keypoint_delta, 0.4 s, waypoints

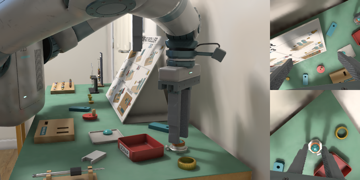R 104 238 657, 0 100 0, -55 -1 -83, 39. L 9 40 912, 0 100 0, -5 0 -100, 128. Camera 275, 0 19 98, 100 0 0

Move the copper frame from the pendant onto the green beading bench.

R500508499 L500500500
